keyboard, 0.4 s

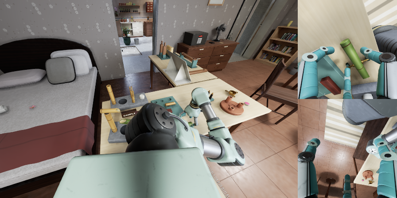R 355 191 -48, 0 100 0, -7 0 100, 142, tips 0 -82 147, 71 41 147, -71 41 147. L 274 584 417, 0 100 -1, 32 0 -95, 74, tips 0 45 146, 39 -23 146, -39 -23 147. Base. Head 86 42. Camera 642, 0 67 74, 100 0 0

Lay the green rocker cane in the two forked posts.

L> a3 f27 s2 x23 thumb 0 -11 0 index -10 6 0 middle 10 6 0
